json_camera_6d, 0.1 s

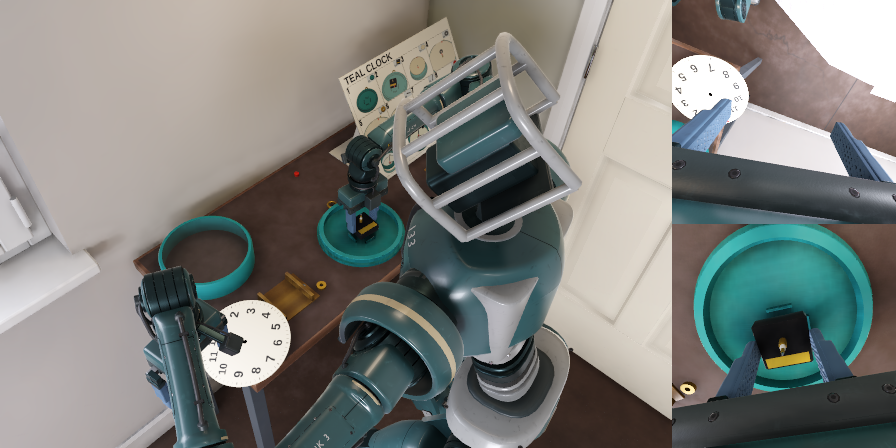R 62 -7 1427, 2 68 73, 79 -46 41, 55. L -219 232 950, 1 68 74, -58 60 -55, 110. Base. Camera 1093, -1 -68 -74
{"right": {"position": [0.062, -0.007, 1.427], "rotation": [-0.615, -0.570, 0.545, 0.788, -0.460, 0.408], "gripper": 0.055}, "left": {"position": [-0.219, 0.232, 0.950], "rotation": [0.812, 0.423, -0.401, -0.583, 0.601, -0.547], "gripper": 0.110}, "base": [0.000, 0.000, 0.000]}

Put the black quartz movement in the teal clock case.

{"right": {"position": [0.063, -0.003, 1.433], "rotation": [-0.616, -0.570, 0.544, 0.788, -0.461, 0.408], "gripper": 0.043}, "left": {"position": [-0.219, 0.232, 0.950], "rotation": [0.813, 0.423, -0.401, -0.583, 0.601, -0.547], "gripper": 0.110}, "base": [0.000, 0.000, 0.000]}
